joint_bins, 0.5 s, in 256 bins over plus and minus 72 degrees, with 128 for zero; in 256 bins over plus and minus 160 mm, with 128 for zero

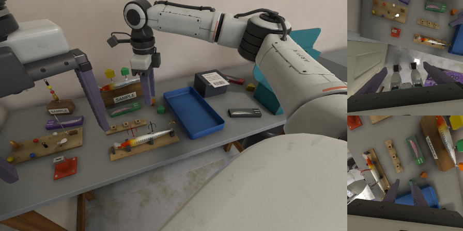R joints 98 48 -92 78 94 -96 -8, 535 -326 945, -1 0 -100, 62 -78 0, 40. L joints 119 6 -87 87 -61 97 -96, 371 -39 1085, 0 0 -100, 0 -100 0, 128. Torso joints 323. Base. Camera 130 -57 1297, 53 -51 -68, -69 -72 0

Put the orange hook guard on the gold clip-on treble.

121 113 124 84 127 136 135 80 128 128 128 128 128 128 128 255 128 128 128 128
